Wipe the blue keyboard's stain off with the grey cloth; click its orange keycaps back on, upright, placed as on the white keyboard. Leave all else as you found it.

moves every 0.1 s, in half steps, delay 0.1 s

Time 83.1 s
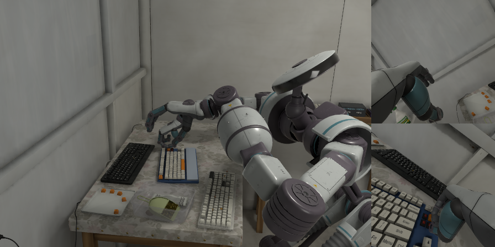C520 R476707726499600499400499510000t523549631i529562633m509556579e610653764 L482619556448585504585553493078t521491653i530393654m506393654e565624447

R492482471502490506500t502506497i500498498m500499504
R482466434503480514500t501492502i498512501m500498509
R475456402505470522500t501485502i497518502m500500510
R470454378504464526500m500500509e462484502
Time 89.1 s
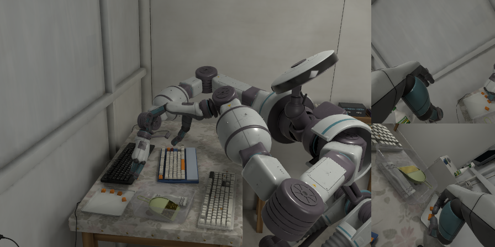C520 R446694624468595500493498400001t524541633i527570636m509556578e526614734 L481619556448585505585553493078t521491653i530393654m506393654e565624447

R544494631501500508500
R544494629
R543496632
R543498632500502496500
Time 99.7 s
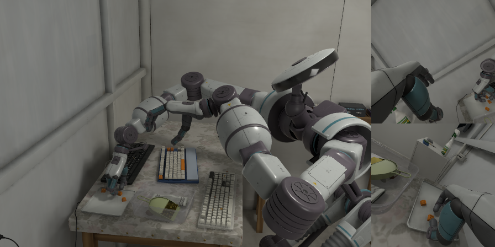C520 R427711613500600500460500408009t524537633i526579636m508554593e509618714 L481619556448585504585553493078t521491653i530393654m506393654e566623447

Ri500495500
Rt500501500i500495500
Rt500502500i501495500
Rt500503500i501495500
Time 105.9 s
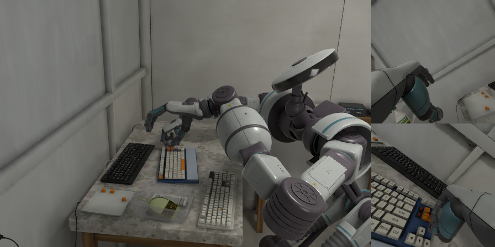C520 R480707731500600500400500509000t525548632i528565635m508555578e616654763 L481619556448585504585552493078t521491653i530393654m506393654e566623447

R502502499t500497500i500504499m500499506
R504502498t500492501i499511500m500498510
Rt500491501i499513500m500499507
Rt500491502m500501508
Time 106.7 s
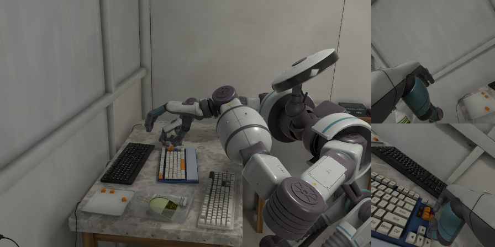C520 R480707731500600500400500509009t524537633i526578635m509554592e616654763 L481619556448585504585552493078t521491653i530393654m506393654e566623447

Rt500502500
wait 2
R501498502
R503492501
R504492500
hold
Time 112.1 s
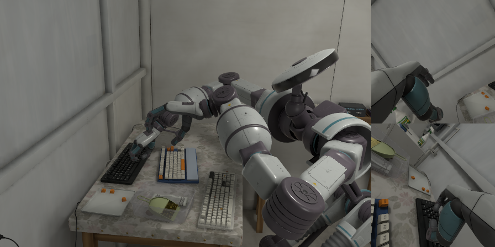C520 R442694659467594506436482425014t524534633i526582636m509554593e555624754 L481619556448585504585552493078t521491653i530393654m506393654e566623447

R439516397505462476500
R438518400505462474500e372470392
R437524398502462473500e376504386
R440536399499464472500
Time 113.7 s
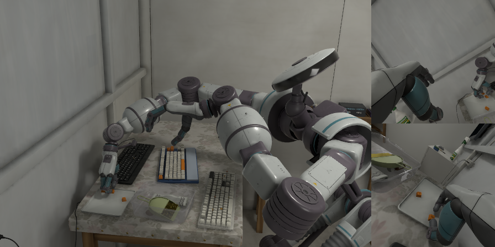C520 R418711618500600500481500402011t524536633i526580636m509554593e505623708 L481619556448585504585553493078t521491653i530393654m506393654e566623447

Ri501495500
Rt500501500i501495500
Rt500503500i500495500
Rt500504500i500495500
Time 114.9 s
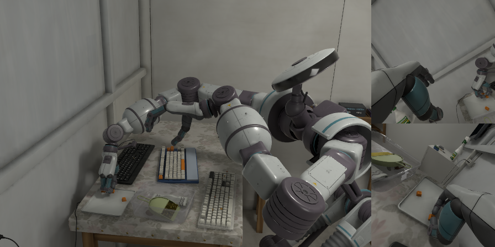C520 R418712618500600500481500402001t524541633i527570636m509555589e505623708 L481619556448585504585552493078t521491653i530393654m506393654e566623447

R509468511500506504500t500505498m500500496
R523448536500514511500
R542440567502526521500m500500496
R557444587501534528500
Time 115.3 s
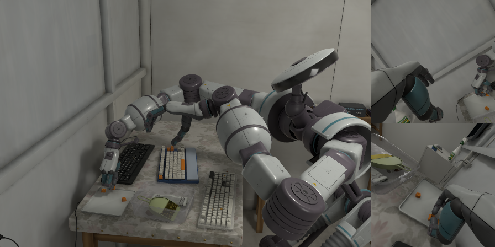C520 R420707620497600501477500403001t524541634i527570636m509555584e508619714 L481619556448585504585552493078t521491653i530393654m506393654e566623447

R562458589498536527500m500500496
R561472585497534525500e609488603
R558480584494534522500m500501498e610514596
R558484589494536522500e619544596
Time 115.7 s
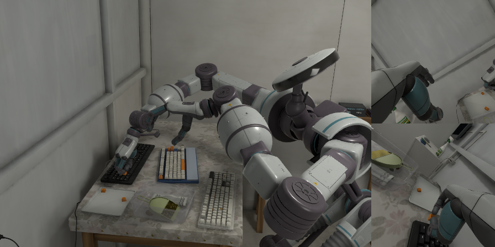C520 R431697638478598503455493411001t524541634i527570636m509555580e529611735 L482619556448585504585553493078t521491653i530393654m506393654e566623447

R560486594490538519500
R565488601490540517500
R567490607488542513500
R565492612486544508500
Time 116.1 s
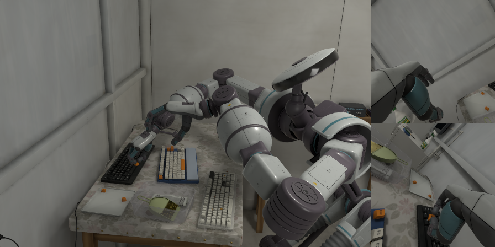C520 R442694657466594504435480426001t524541634i527570636m509556579e554623754 L481619556448585504585553493078t521491653i530393654m506393654e566623447

R566496614484544502500
R566498614483544496500
R566502614485544489500
R562506615484544483500
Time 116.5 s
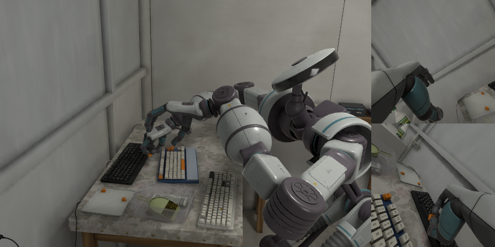C520 R456693679465593504417471452001t524541634i527570636m509556579e585642763 L481619556448585504585553493078t521491653i530393654m506393654e566623447

R562510615487544477500
R560514616488546470500e579538498
R558520612489544468500e559518497
R554528606491542467500e542506498
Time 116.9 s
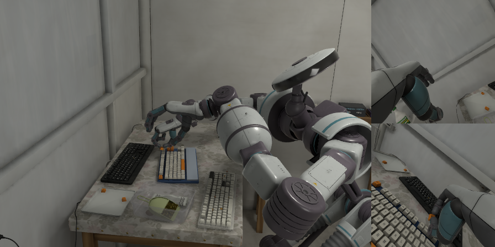C520 R470695702479598502404480483001t524541634i527570636m509556579e606655763 L481619556448585504585553493078t521491653i530393654m506393654e566623447

R544534588494536470500
R529538560498524479500
R515532533501512487500
R505518513
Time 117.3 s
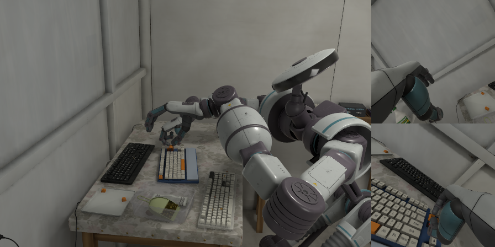C520 R480701719497600499400497508001t524541634i527570636m509556579e614657763 L481619556448585504585553493078t521491653i530393654m506393654e566623447

R501506502501502497500
hold
R500500500
hold
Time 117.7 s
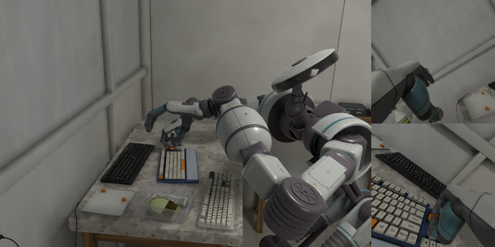C520 R481704721500600500401500510001t524541634i527570636m509556579e614657763 L481619556448585504585552493078t521491653i530393654m506393654e566623447

hold
R498506501
R496510502
R496512502
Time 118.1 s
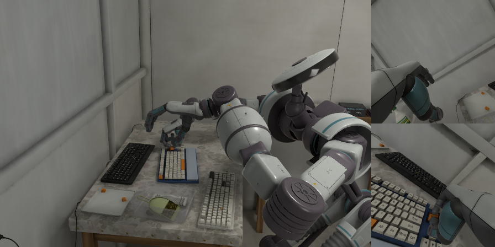C520 R481704721500600500401500510001t524541634i527570636m509556579e613657763 L481619556448585504585552493078t521491653i530393654m506393654e566623447

R498512501
R500510500
R500508500
hold
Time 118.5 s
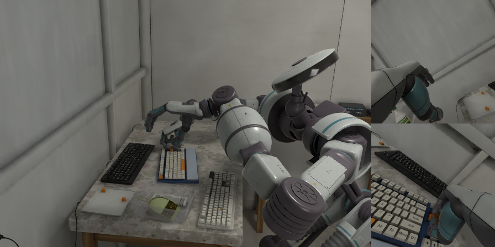C520 R480706721500600500401500510001t524541634i527570636m509556579e613657763 L481619556448585504585552493078t521491653i530393654m506393654e566623447

R500504500t501505498i501496498
Rt500505498
hold
Rt501504499
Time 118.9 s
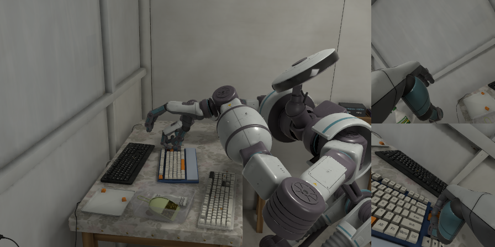C520 R481707721500600500401500510000t524543633i529564633m509556579e614657763 L481619556448585504585553493078t521491653i530393654m506393654e566623447

Rt501504499
R500500500
hold
R498502501t501505498i500499500
hold
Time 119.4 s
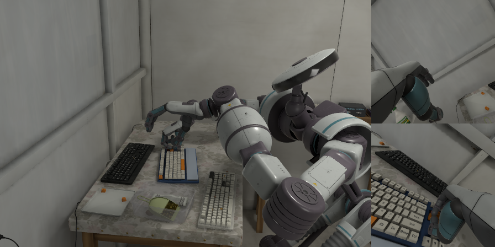C520 R481707721500600500400500510000t524544633i529564633m509556579e614657763 L481619556448585504585553493078t521491653i530393654m506393654e566623447

hold
R500500500
hold
Ri500499500
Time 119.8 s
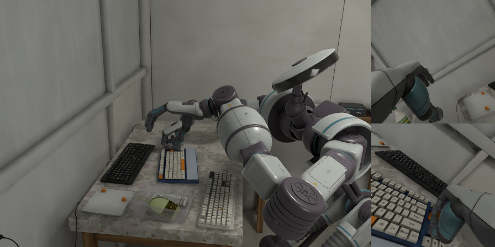C520 R481707721500600500400500510000t524545633i529563633m509556579e614657763 L481619556448585504585553493078t521491653i530393654m506393654e566623447

hold
R500500500
Rt501504499
Ri500499500
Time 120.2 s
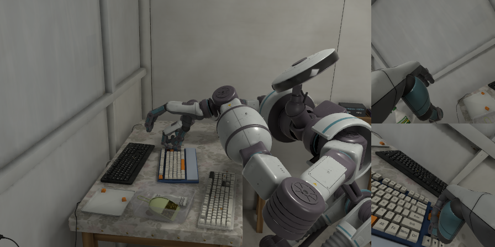C520 R481707721500600500400500510000t524545632i528563633m509556579e614657763 L481619556448585504585553493078t521491653i530393654m506393654e566623447

hold
Rt501504499
R496502500t501502499i500502500m500500502
Rt500498500i499508501m500499507
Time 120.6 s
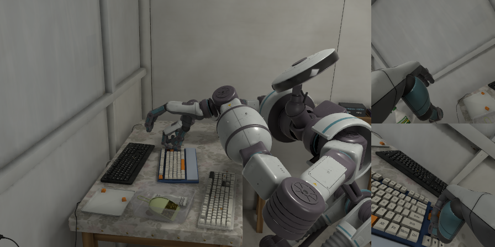C520 R481707721500600500400500510000t524546633i528563634m509556579e614657763 L481619556448585504585553493078t521491653i530393654m506393654e566623447

R496502500t500494501i498514501m500497511
Rt500494501i498513501m500498510
R498502501t500494501m500500508
Rt500497500
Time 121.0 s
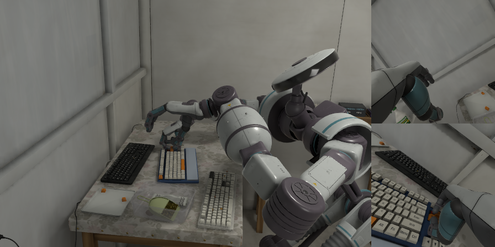C520 R480707721500600500400500510003t524541634i527575635m509553589e613657763 L481619556448585504585552493078t521491653i530393654m506393654e566623447

Rt500499499
hold
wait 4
R500496500
R498492501
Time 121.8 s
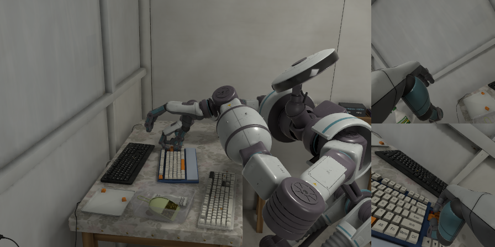C520 R480707721500600500401500510008t524538633i526578635m509554593e613657763 L481619556448585504585552493078t521491653i530393654m506393654e566623447

R498492501
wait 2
Rt500501500i500499500
Rt500505500i500496500
R500498500
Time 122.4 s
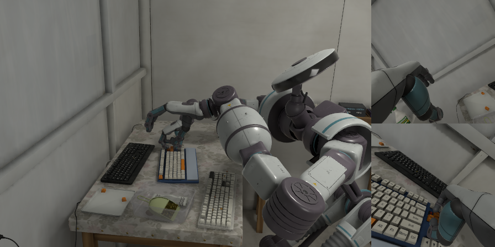C520 R480706721500600500401500510008t524538633i526578635m509554593e613657763 L481619556448585504585552493078t521491653i530393654m506393654e566623447

Ri500495500
Rt500503500i500495500
hold
Rt500503500i500495500
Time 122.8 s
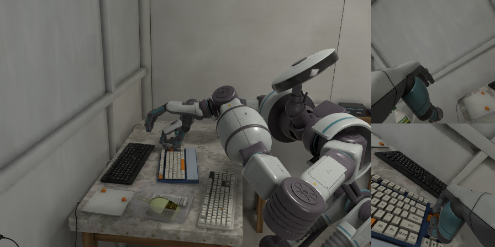C520 R480706721500600500401500510000t524543633i527573635m509554593e613657763 L481619556448585504585552493078t521491653i530393654m506393654e566623447

Rt500503500i500495500
Rt500503500i500495500
R500502500t500504500i500496500
R500508500t500504500i500498500
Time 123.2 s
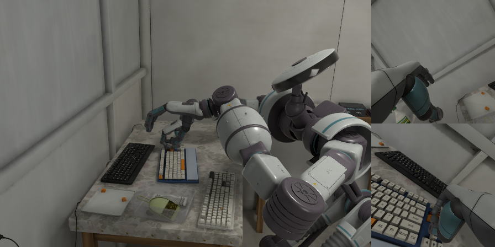C520 R480706721500600500401500510000t524546633i527567635m509554593e613657763 L481619556448585504585552493078t521491653i530393654m506393654e566623447

R500514500t500504500
R500516500t500500499i500498499m500500499
R502518499t501502498i501496498m500500497
R503520501t502508495i502491495m500500496
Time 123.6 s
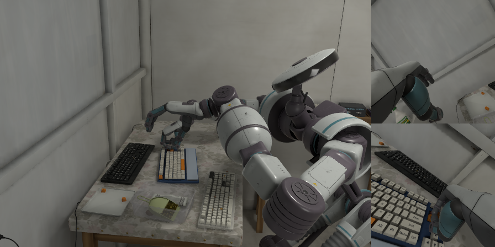C520 R480707721500600500401500510000t524549633i528565635m509554593e613657763 L481619556448585504585553493078t521491653i530393654m506393654e566623447

R501522502t503514493i503486492m500500496
R503522501t503515493i503486493m500500496
Rm500500496
Rm500500496
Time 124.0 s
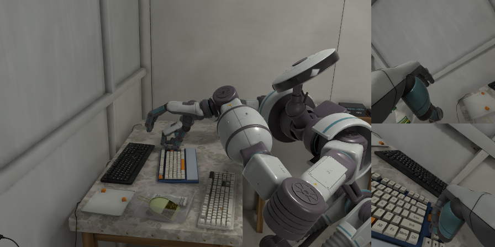C520 R480707721499600500401499510000t524549631i528563633m509554588e613658763 L482619556448585504585553493078t521491653i530393654m506393654e566623447

Rm500500496
Rm500500496
Rm500500496
R497498497500498500500t503513494i502488494m500500498
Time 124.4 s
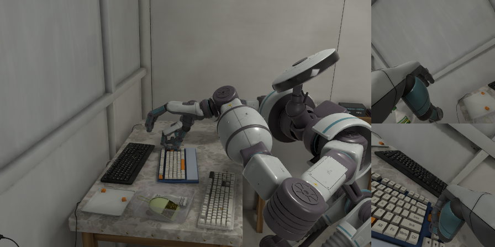C520 R480707721499600499401499510000t524549632i528563633m509554583e613658763 L482619556448585504585553493078t521491653i530393654m506393654e566623447

R495488487501494502500t502504497i501498498m500500503
R491474467504486509500t501492501i498512501m500500508
R482460434505472517500t500485501i498515501
R472452405506460526500i498516502m499501508
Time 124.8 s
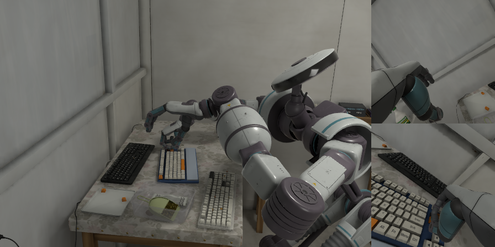C520 R479705719497600500400497506000t524548631i529566633m509554585e613658763 L481619556448585504585552493078t521491653i530393654m506393654e566623447

R464458390509452529500i499510501m499500505e464480506
R462470384511450528500i499505500
R460478380512448525500i499502500m500500501
R459484378513448523500
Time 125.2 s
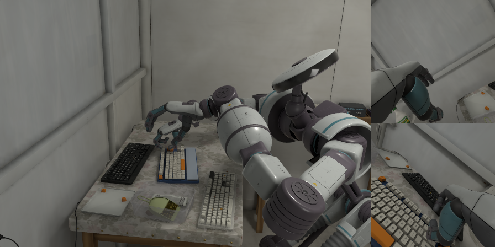C520 R472697698479598503405481475013t524535633i526582635m508554592e606654763 L481619556448585504585552493078t521491653i530393654m506393654e566623447

R459488377516448519500
R457492377517448515500
R455496378516448508500
R453500379516450502500
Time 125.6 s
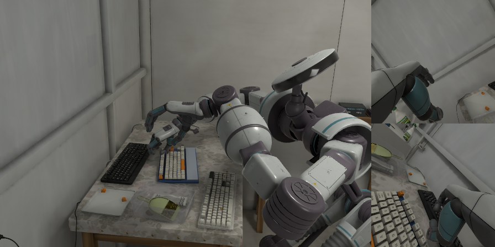C520 R463694674465594505423474441014t524534633i526582635m508554593e586644764 L481619556448585504585552493078t521491653i530393654m506393654e566623447

R453502379518450497500
R451502380519450492500
R452506381516450487500e347400422
R452508386513452484500e354414406
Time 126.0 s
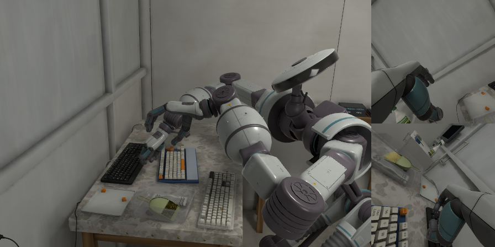C520 R453694650465593504448484416014t524534633i526582635m508554593e557624755 L481619556448585504585552493078t521491653i530393654m506393654e566623447

R454512391511454480500e364438398
R453514396510454477500
R454520391507452474500
R452528388503452471500
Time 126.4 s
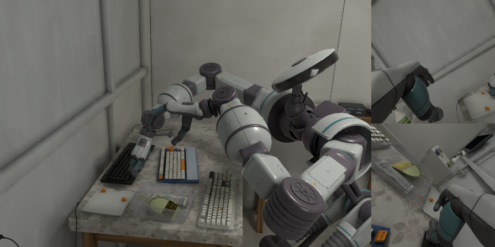C520 R444696628476597503477498403014t524534633i526582635m508554593e529610735 L481619556448585504585552493078t521491653i530393654m506393654e565623447

R454540391501454471500
R458548403500458474500
R472550431499470481500
R484544461498484490500
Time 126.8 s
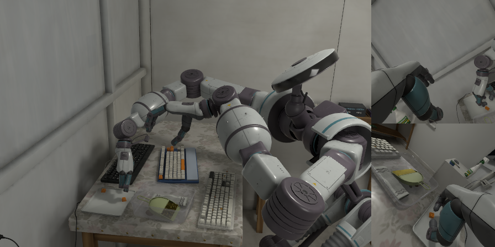C520 R436704606495600501509501400014t524534633i526582635m508554593e506616709 L481619556448585504585552493078t521491653i530393654m506393654e566623447

R495528489498494496500
R500510500500498500500
hold
R500500500
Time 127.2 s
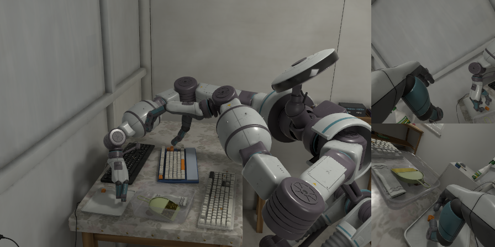C520 R434710601501600500517500401014t524534633i526582635m508554593e501621701 L481619556448585504585552493078t521491653i530393654m506393654e566623447

hold
hold
R498508501t500501500i500499500
R498512501t500505500i500495500
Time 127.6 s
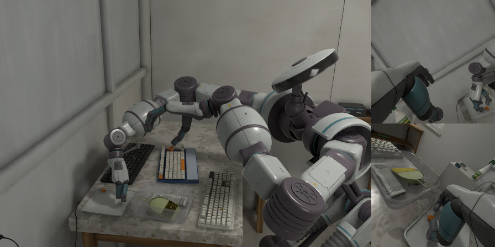C520 R434710601500600500517500401014t524534633i526582635m508554593e501621701 L481619556448585504585552493078t521491653i530393654m506393654e566623447

R500512500
Ri500495500
Ri500495500
Rt500501500i500495500
